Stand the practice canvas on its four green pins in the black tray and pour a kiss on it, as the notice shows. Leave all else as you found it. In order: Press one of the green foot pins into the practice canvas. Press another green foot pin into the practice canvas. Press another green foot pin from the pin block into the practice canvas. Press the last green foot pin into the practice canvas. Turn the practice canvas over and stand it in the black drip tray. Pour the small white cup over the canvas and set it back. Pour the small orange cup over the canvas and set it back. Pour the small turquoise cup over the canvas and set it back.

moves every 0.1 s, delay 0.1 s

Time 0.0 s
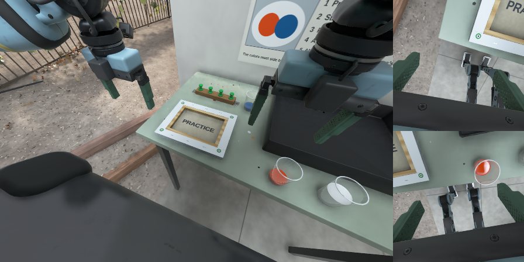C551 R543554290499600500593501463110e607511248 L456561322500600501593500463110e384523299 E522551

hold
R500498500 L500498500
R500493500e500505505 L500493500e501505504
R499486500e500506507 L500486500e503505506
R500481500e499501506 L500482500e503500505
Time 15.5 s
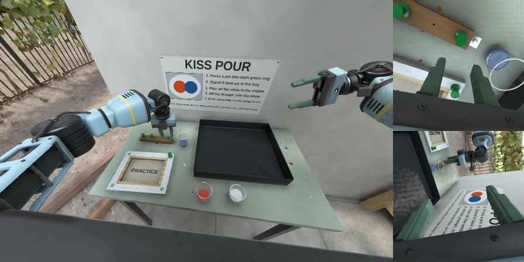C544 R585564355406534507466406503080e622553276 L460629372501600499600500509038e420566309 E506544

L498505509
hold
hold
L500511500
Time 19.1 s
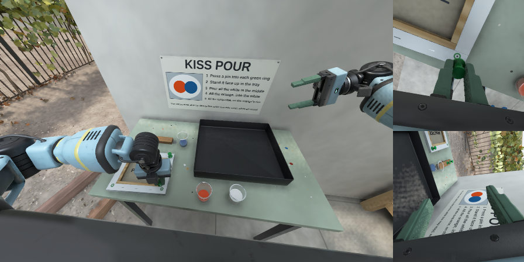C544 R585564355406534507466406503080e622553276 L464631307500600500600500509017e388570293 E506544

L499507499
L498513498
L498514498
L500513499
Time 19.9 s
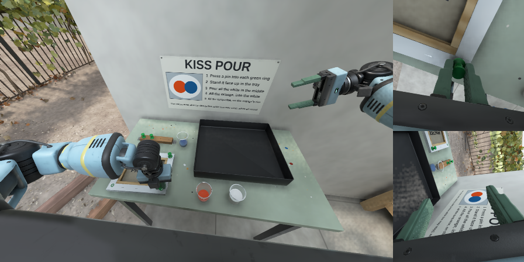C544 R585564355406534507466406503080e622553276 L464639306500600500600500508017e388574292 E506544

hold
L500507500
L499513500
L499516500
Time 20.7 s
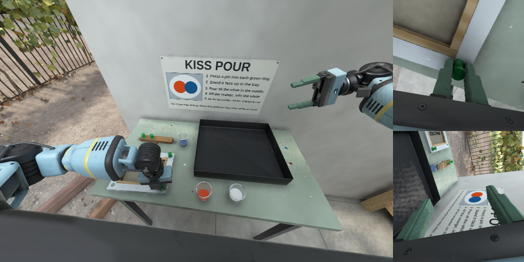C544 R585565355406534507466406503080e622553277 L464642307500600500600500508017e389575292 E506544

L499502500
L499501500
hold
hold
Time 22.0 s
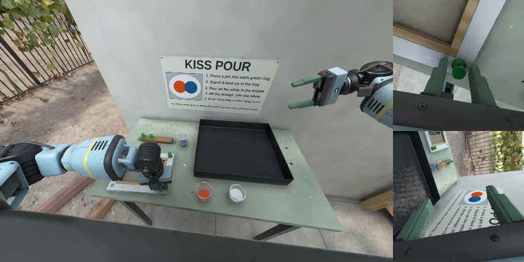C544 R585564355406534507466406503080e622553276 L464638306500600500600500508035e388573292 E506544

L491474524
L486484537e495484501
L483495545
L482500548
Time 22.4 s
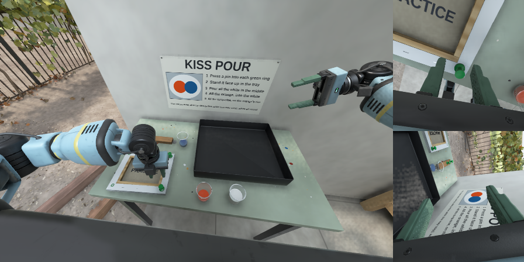C544 R585564355406534507466406503080e622553276 L459629319500600500600500509038e387566293 E506544

L482501547
L482499547
L482499547
L482500548
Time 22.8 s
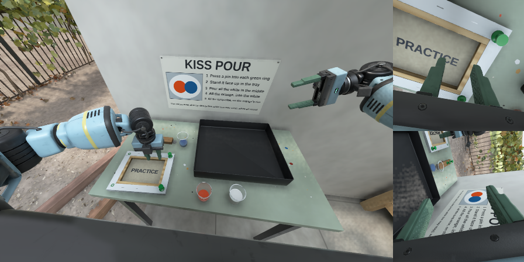C544 R585564355406534507466406503080e622553276 L450629340500600499600500509038e389565295 E506544

L482500548
L482500548501500499500
L482500547
L483500545
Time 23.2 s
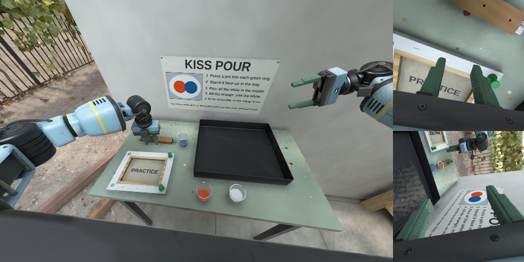C544 R585564355406534507466406503080e622553276 L442629361501600499600499509038e397565300 E506544

L485500543
L488503533
L492506522
L496506512
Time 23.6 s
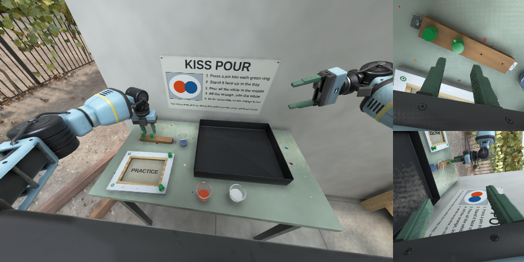C544 R585564355406534507466406503080e622553276 L435630377501600499600499509038e410565306 E506544

hold
hold
hold
L500511500
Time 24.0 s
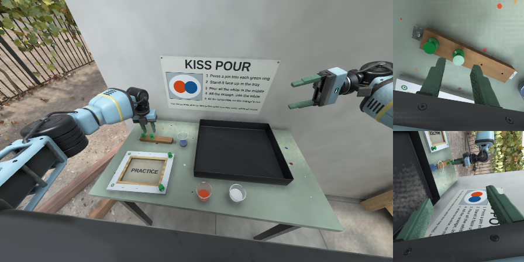C544 R585564355406534507466406503080e622553276 L435631379500600500600500508038e411565306 E506544

L501521499
L501524499
L500519500
L500511500
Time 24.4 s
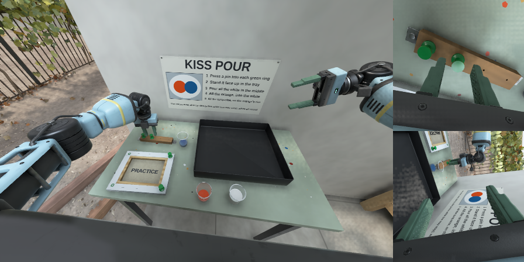C544 R585564355406534507466406503080e622553276 L435639379500600500600500509038e414569306 E506544

L500504500
hold
L500500500500500500462
hold
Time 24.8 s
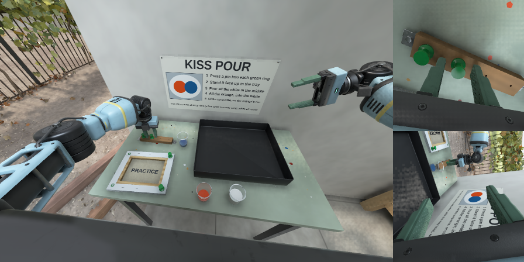C544 R585564355406534507466406503080e622553276 L435641379500600500600500508038e414570306 E506544

hold
hold
hold
hold
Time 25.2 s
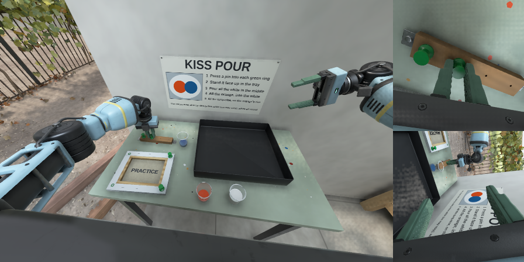C544 R585564355406534507466406503080e622553276 L435641379500600500600500508017e414570306 E506544

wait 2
L500486500
L498473497
L489470487
L478475474
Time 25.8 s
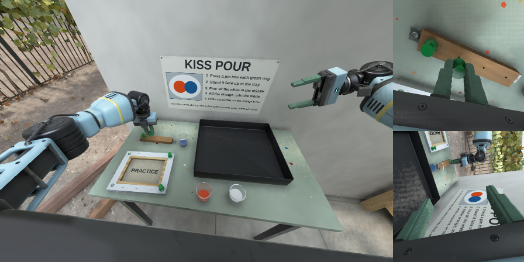C544 R585564355406534507466406503080e622553276 L433632376500600500600500508017e406565305 E506544

L470486465
L466496461
L466501459
L468502461
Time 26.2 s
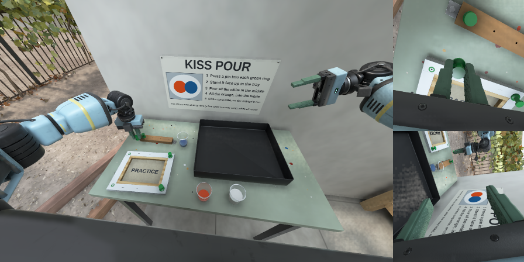C544 R585564355406534507466406503080e622553276 L417628358500600501600500509017e384563292 E506544

L477507472
L487512484
L494510493
hold
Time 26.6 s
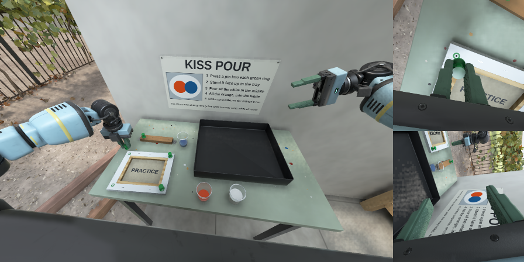C544 R585564355406534507466406503080e622553276 L412632351500600500600500509017e377564284 E506544

hold
hold
L500506499
L500513498
L500514498
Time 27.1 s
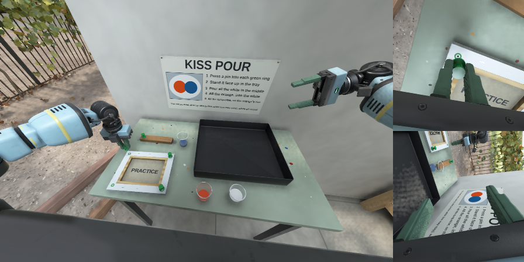C544 R585564355406534507466406503080e622553276 L412634351500600500600500508017e377565284 E506544

L500512500e502501502
L500511500
L500508500
L500505499
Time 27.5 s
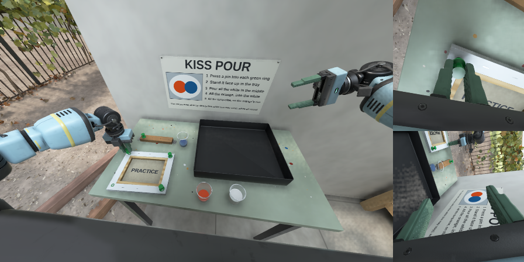C544 R585564355406534507466406503080e622553276 L412639351500600500600500508017e377566284 E506544

hold
hold
L500508500
L500513499
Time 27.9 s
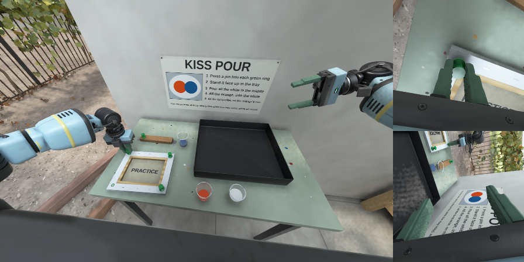C544 R585564355406534507466406503080e622553276 L412640351500600500600500509017e378566285 E506544

L500516499
L500519499
L500518499
hold
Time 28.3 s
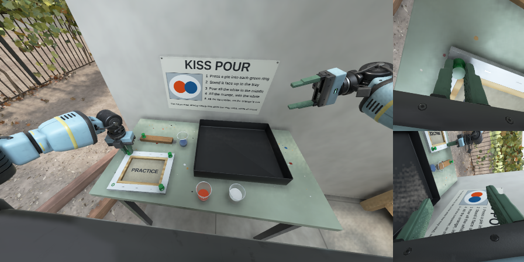C544 R585564355406534507466406503080e621553277 L412642352500600501600500509017e378567286 E506544

L500509500
L500504500
L500503500
hold
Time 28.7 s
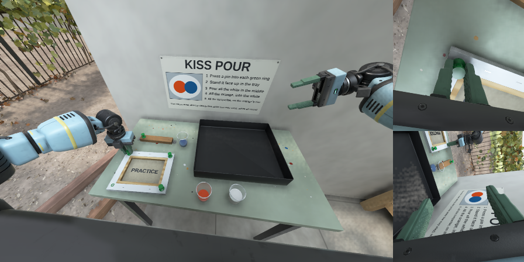C544 R585564355406534507466406503080e622553276 L412641351500600500600500508017e378567284 E506544

L500503500
hold
L500503500499500500515
hold
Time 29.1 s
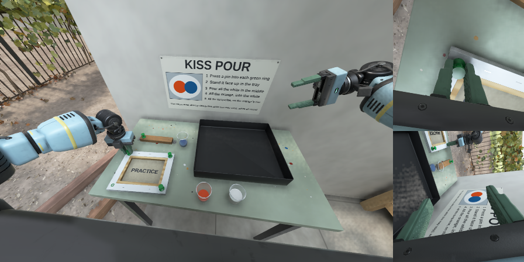C544 R585564355406534507466406503080e622553276 L412642351500600500600500508018e378567285 E506544

hold
hold
L500497500
L500488500
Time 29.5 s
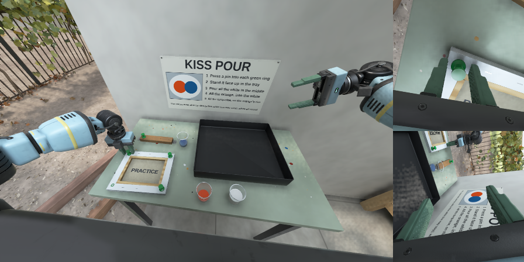C544 R585564355406534507466406503080e622553276 L412642351500600500600500508032e378567285 E506544

L501477502500500500506
L504472511
L508474523
L513484535
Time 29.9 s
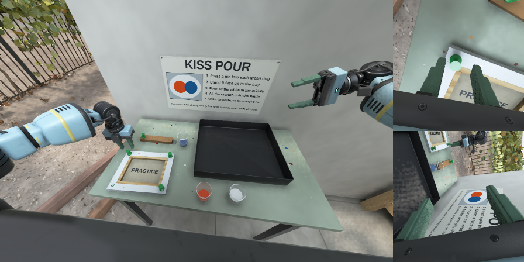C544 R585564355406534507466406503080e622553276 L414631356501600500600500508038e380563288 E506544

L515494543
L516499544
L515500542501500501500
L511503532
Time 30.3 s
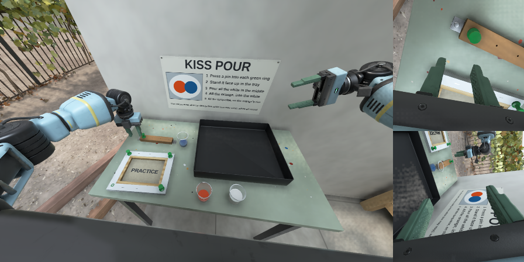C544 R585564355406534507466406503080e622553276 L420629374500600499600500509038e399564301 E506544

L507506521
L503506511
hold
hold
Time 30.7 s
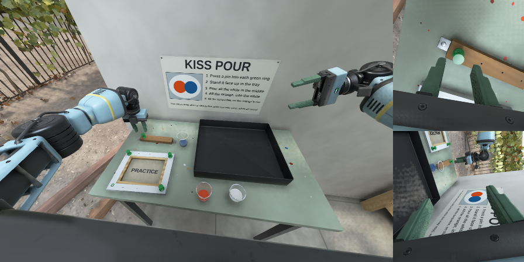C544 R585564355406534507466406503080e622553276 L422631380500600500600500508038e408565305 E506544

hold
L500511500
L500522500
L501524500
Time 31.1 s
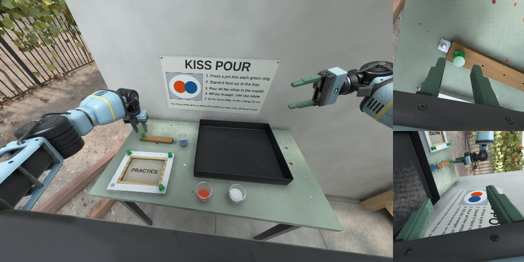C544 R585564355406534507466406503080e622553276 L422636380500600500600500509038e409567306 E506544

L501520501
L500511501
L500504499
hold
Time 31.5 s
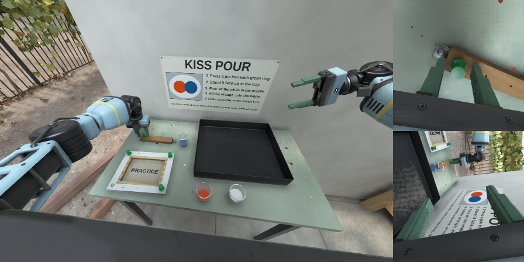C544 R585564355406534507466406503080e622553276 L422641380500600500600500508038e412569306 E506544

L500500500500500500462
hold
L500500500
hold
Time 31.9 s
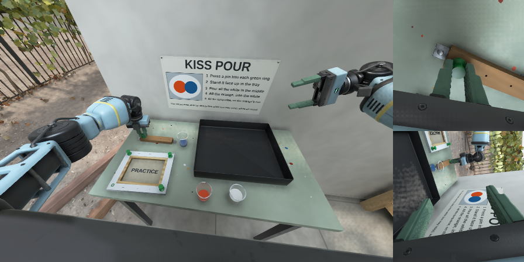C544 R585564355406534507466406503080e622553276 L422641380500600500600500508017e412569306 E506544

hold
hold
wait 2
L500487500
L500474498
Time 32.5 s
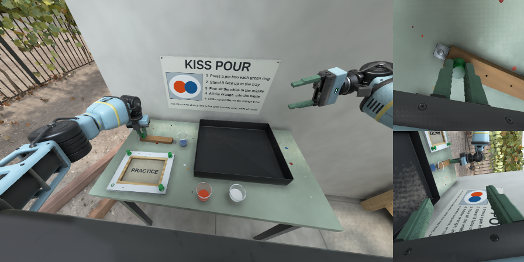C544 R585564355406534507466406503080e622553276 L422637380500600500600500509017e411568305 E506544

L497472487
L495478475
L493484466
L491492456
